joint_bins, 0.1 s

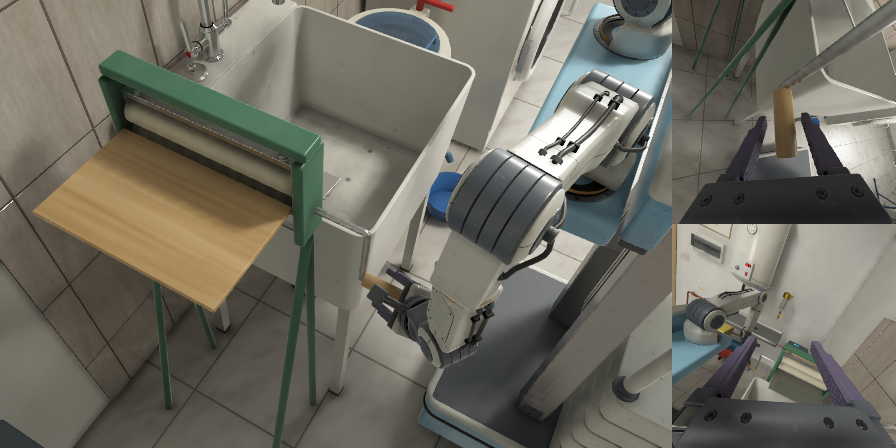R joints 19 14 110 70 110 33, 596 -65 792, -16 98 -7, 93 17 32, 80. L joints 79 65 122 65 45 45, 476 374 279, 55 -49 -67, 0 -81 59, 50. Torso joints 780. Camera 326 887 1185, 26 -53 -81, -87 -49 3

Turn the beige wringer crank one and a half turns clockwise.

128 128 128 128 128 128 255 133 124 128 119 131 134 223 128
